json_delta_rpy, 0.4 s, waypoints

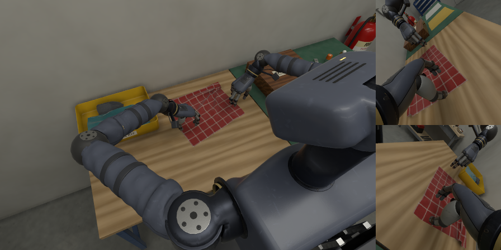R 554 -254 84, 0 4 -100, -20 98 4, 57, tips 15 11 124, 24 83 126, 6 82 126, -10 40 66, -22 39 59. L 513 43 92, 0 -4 -100, -3 100 -4, 53, tips 15 -13 125, 24 -81 125, 6 -81 125, -10 -40 66, -22 -39 60. Base. Camera -8 267 875, 54 -23 -81, -41 -91 -1

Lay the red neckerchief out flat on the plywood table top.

{"right": {"position": {"x": -0.8, "y": 6.5, "z": -14.8}, "rotation": {"roll": -0.1, "pitch": -0.1, "yaw": 25.4}, "thumb": {"thumb_x": -0.2, "thumb_y": -0.3, "thumb_z": 0.0}, "index": {"index_x": 0.7, "index_y": -0.4, "index_z": 0.1}, "middle": {"middle_x": 0.0, "middle_y": -0.3, "middle_z": -0.5}, "ring": {"ring_x": -0.1, "ring_y": 0.1, "ring_z": 0.0}, "little": {"little_x": 0.2, "little_y": 0.0, "little_z": 0.0}}, "left": {"position": {"x": -11.0, "y": -15.2, "z": -19.7}, "rotation": {"roll": 0.0, "pitch": -0.2, "yaw": -22.2}, "thumb": {"thumb_x": 0.1, "thumb_y": 0.3, "thumb_z": 0.0}, "index": {"index_x": 0.0, "index_y": 0.3, "index_z": 0.1}, "middle": {"middle_x": 0.0, "middle_y": 0.4, "middle_z": 0.1}, "ring": {"ring_x": -0.1, "ring_y": -0.4, "ring_z": -0.3}, "little": {"little_x": 0.6, "little_y": -0.1, "little_z": -0.7}}}
